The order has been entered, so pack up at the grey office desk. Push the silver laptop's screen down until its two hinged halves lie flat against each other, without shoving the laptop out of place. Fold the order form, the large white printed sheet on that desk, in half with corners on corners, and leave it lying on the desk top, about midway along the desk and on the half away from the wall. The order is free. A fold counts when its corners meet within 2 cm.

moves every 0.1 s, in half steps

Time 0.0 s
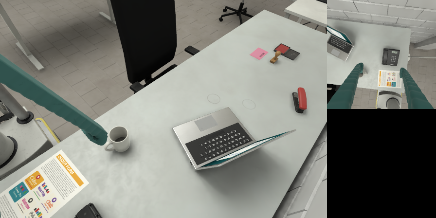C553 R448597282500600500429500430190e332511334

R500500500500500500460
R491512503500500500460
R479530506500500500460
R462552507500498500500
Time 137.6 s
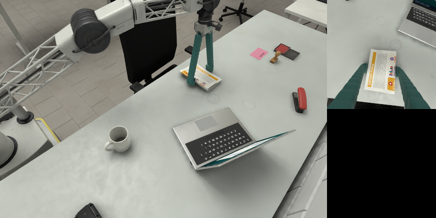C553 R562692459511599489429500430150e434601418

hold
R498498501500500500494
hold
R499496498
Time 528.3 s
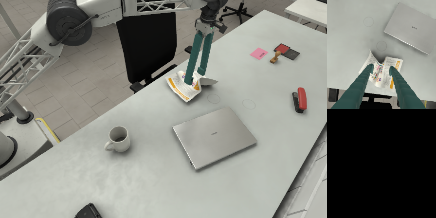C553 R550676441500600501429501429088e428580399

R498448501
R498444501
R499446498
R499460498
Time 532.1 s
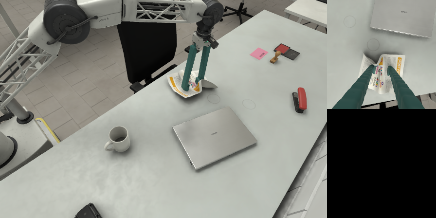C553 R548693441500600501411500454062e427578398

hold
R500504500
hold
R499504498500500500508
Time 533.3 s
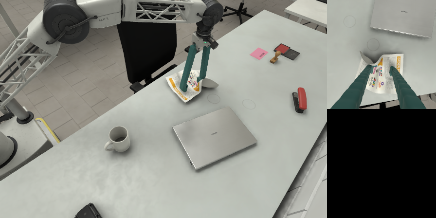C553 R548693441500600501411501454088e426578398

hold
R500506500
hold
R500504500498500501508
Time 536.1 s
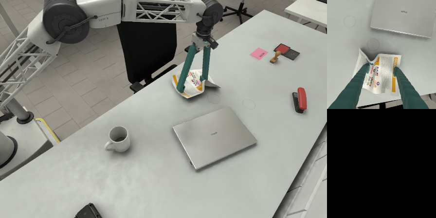C553 R548692440500600500411500454128e426577398

R503464501500502500490
R505470502500500500460
R510478505498502501460
R513482506499502503460
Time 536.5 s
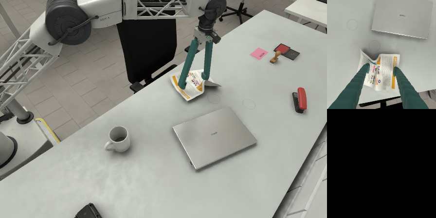C553 R550686441500600500411500455121e427579399

R514490508500502500460
R513496506500502500460
R510496505500500500460
R510500505500500500460
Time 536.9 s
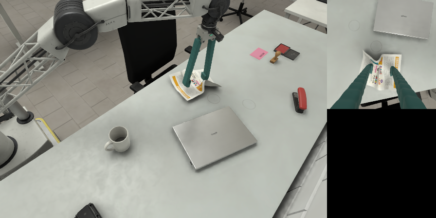C553 R552685442500600500411500455087e431584400

R510498505500500500460
R508500505500500500460
R505504502500500500460
R500498500500500500460
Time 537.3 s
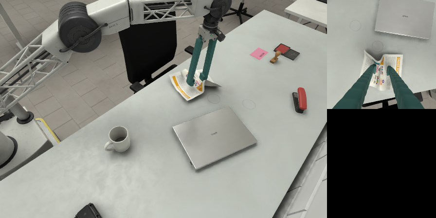C553 R554686443500600500410500456051e433588401

R500498500500500500460
hold
hold
hold
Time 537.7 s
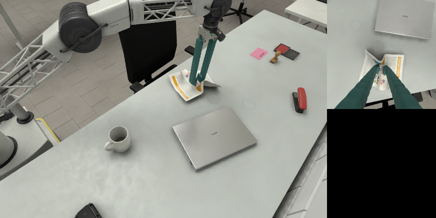C553 R554686443500600500410500456020e433588401

hold
R499498498
hold
R499502498500500500496
R498510501
R497516499
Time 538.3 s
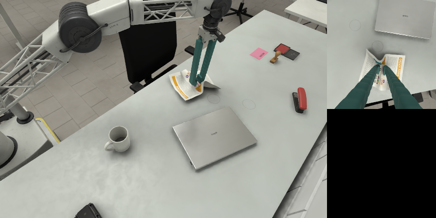C553 R554687443500600500410499456015e433588401

R497518499
R497516499
R497516499
R497512499
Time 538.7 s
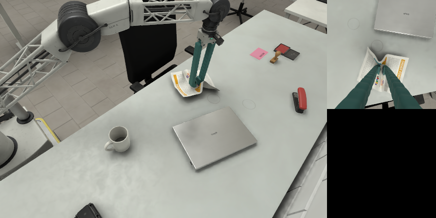C553 R553691443499600500410499456012e432587401

hold
hold
R500498500
hold
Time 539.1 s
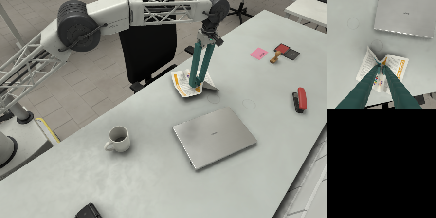C553 R553691443500600500410499456012e432587401

hold
R500504500
R500510500
R500514500
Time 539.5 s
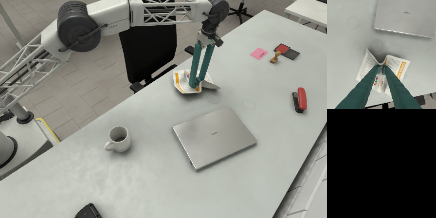C553 R553692443500600500410499456012e432587401

R499514498
hold
R498514501
R498516501
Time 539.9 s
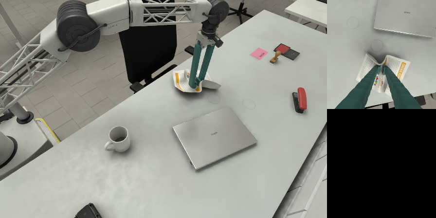C553 R553692443500600500410500456012e432587401

R499516498500500500505
hold
hold
hold
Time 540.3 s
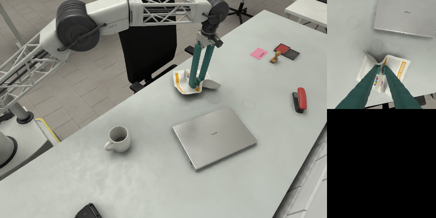C553 R553692443500600500410500456012e432586401

R498516501
hold
R498516501500500500506
hold
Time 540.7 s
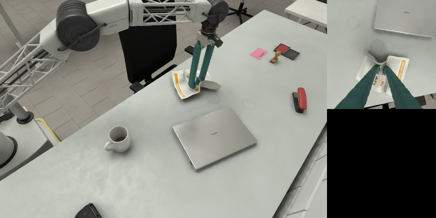C553 R554692443500600500410500456020e432586401

R499518498500500500507
hold
R497516499501500502507
hold
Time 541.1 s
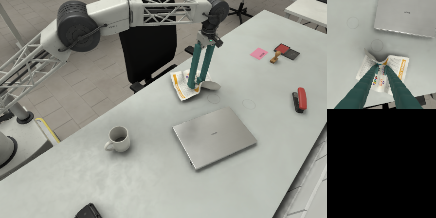C553 R553692443500600500410500456030e432587401

R499518498500500500508
R499516498
R497516499500500500507
hold
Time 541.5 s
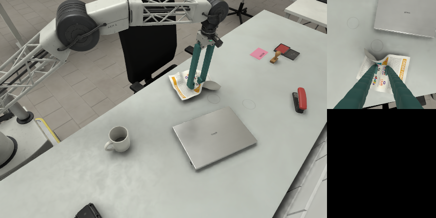C553 R553692443500600500410500455040e432586401

R499518498500500500508
hold
R498516501
hold
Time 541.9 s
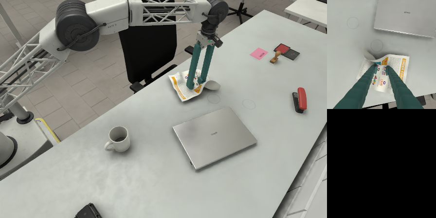C553 R553692443500600500410500455044e432586401

R500518500500500500508
hold
R500516500
hold
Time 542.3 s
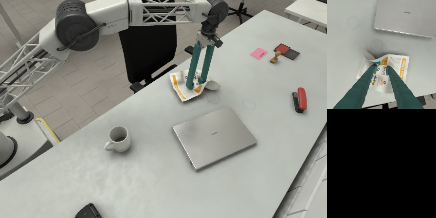C553 R553692443500600500411500455049e432586401

R500518500498500501508
hold
R501516502500500500508
hold
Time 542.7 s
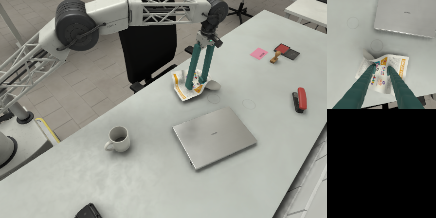C553 R553693443500600500411500455059e431586401

hold
R500518500
R500518500500500500506
hold
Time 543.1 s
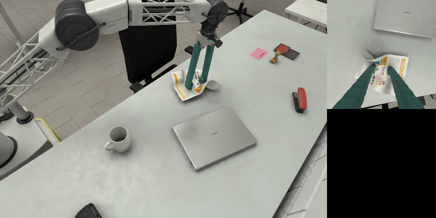C553 R553693443500600500411500455063e431586401

R501516502
hold
R501518502
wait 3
R502512499
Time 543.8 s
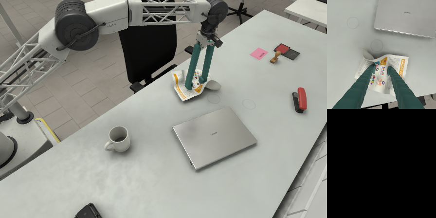C553 R553693443500600500411500455063e431586401

R502504499
R500496500
R501488502
R500476500
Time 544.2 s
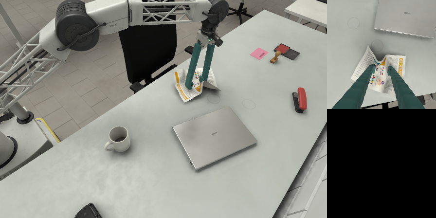C553 R553691443500600500411500455065e431586401

R500468500
R499466498
R498470501
R497482499
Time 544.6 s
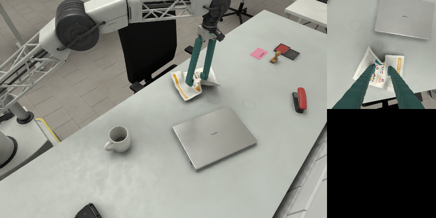C553 R553685443500600500411500455065e431586401

hold
hold
hold
hold
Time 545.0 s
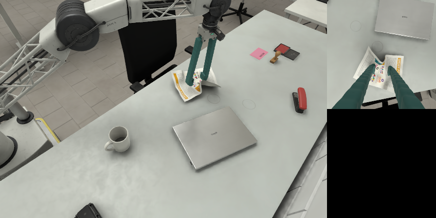C553 R553684443500600500411500455065e431586401

hold
hold
hold
R496478499500500500534
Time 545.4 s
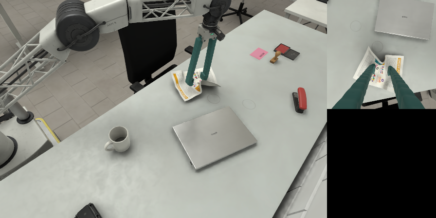C553 R553684443500600500411500455065e432586401

R489458498500500500540
R477436496500500500540
R469430492500500500540
R464430490499500503540
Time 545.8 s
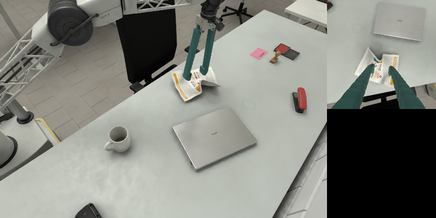C553 R548671442501600500411501455080e428580400

R466438489499500503540
R474456493501500502540
R480466492500500500540
R490486495500500500540
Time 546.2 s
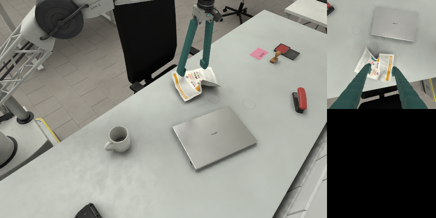C553 R544663440500600500411500455116e423573398

R496494499499500503540
R500498500499500503540
R500502500500500500540
R497498499500500500540
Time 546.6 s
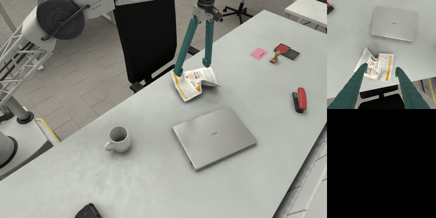C553 R543663440500600500411500455152e423574398

R500498500500500500540
R500502500500500500534
hold
R500496500
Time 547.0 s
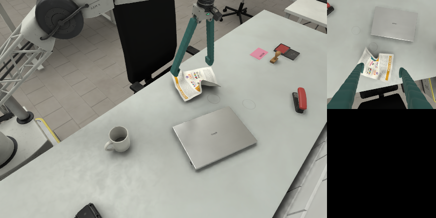C553 R543662440500600500411500455188e423573398

hold
R500502500500502500460
R506504500500504500460
R515512501500506500460
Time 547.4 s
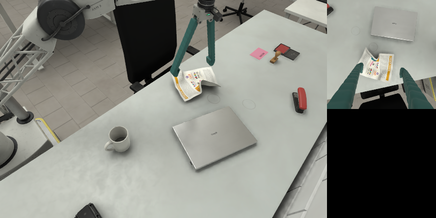C553 R544663440500600500410500457190e424574398

R522520501500508500500
R520518501500508500460
R520518503500508500460
R520516503500508500460
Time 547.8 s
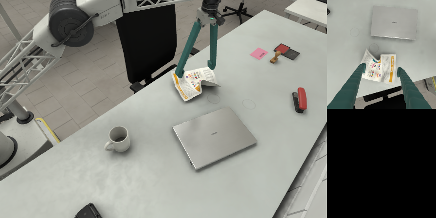C553 R549667441500600500407500462160e429581400

R520518501500508500460
R520516501500508500460
R520516501500508500460
R520520501500506500460
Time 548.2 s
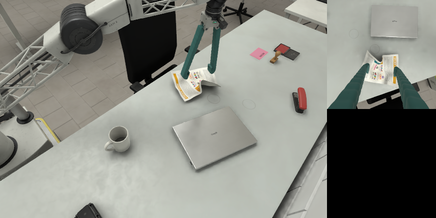C553 R553671441499600500405499468124e434589401

R515518501500506500460
R509516501500504500460
R506514500500502500460
R504514499500502500460
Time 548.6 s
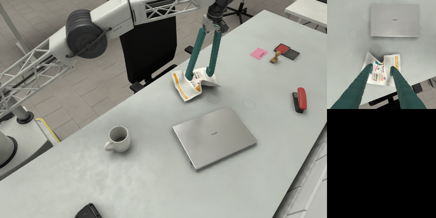C553 R555674442499600500405499470088e437594401

R502518499500500500460
R500518500499500498460
R500516500499500498460
R498516501
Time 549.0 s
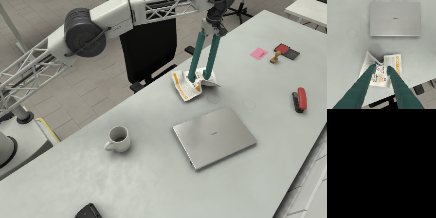C553 R555678442499600499405499470057e436593401

R500518500
R497518499
R499520498
R500522500
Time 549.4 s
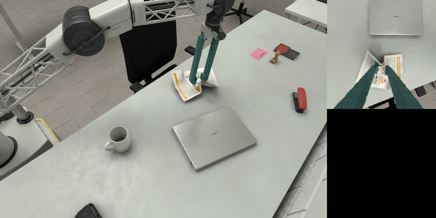C553 R555683441499600499405499470035e435591401

R500522500
R498522501
R500520500
R500520500
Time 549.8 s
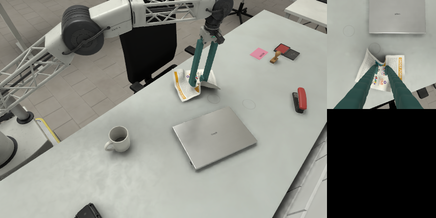C553 R555688442499600499405499470035e434590401

R499522498
R499520498
hold
R500502500
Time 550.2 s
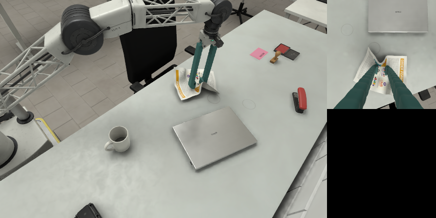C553 R555691441499600499405499470035e434590401

hold
hold
hold
R498500501
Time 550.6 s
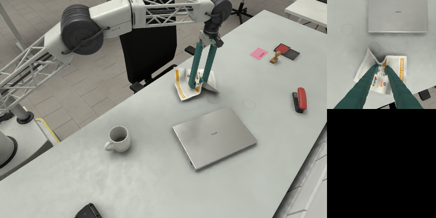C553 R555691442499600499405499470035e434590401

R498506501
R500510500
R499512498
R499512498
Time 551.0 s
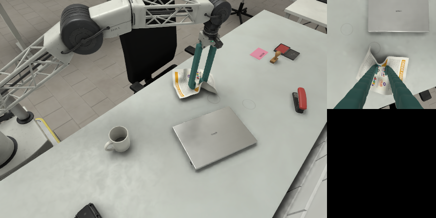C553 R555692442500600500405500470035e434589401

R499514498
R497512499
hold
R499512498
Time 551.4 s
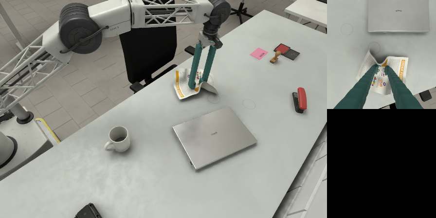C553 R555692442500600500405500470035e433589400

hold
hold
hold
hold
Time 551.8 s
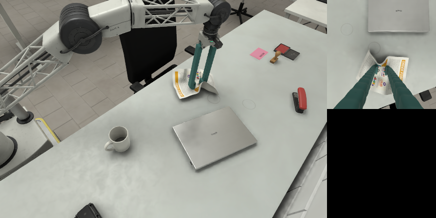C553 R555692442500600500405500470035e433589400

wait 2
R499516498
R499518498
R499522498
R499522498501500502506
R499524498
hold
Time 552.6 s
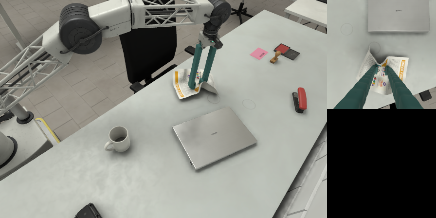C553 R555692442500600500405500470035e434589400

hold
hold
hold
R499524498498500501509
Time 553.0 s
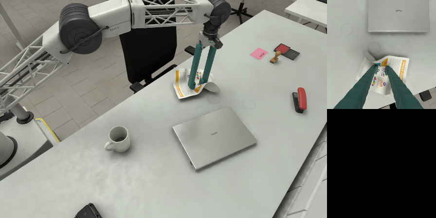C553 R555692442500600500405500470038e434589400

hold
R497524499501500502500
hold
R499524498500500500507
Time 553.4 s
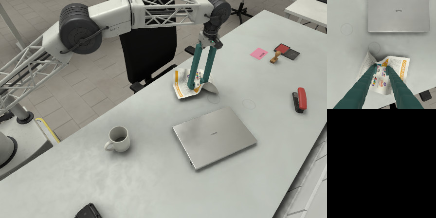C553 R555692441500600500405500470046e434589400

hold
hold
R498526501
R498524501499500503509
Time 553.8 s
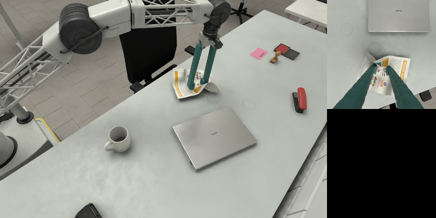C553 R555692441500600500405500470050e434589400

hold
R499524498500500500508
hold
hold
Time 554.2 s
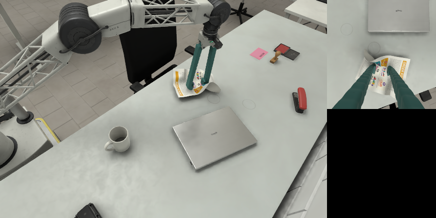C553 R555693441500600500405500470061e433588400

R500526500
R500524500
hold
hold
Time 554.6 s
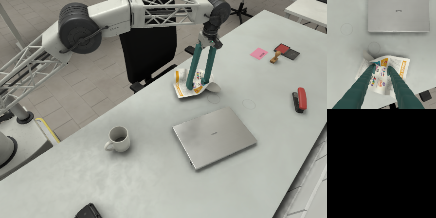C553 R555693441500600500405500470062e433588400

hold
hold
hold
hold
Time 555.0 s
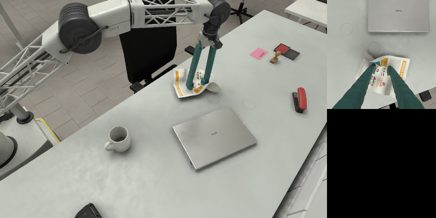C553 R555693441500600500405500470062e433588400

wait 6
R500526500
R500530500
R500536500
R502538499
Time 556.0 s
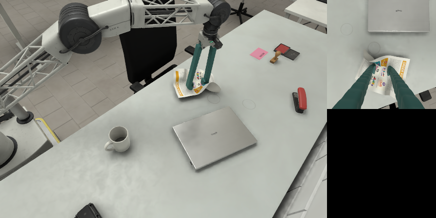C553 R555693441500600500405500470062e433589400

R502540499
hold
R500542500498500501507
hold
hold
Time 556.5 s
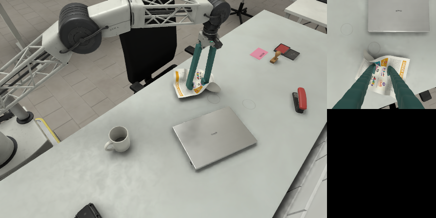C553 R555693441500600500405500470062e433589400

hold
R501542497
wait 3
R500544500
hold
R500542500
hold
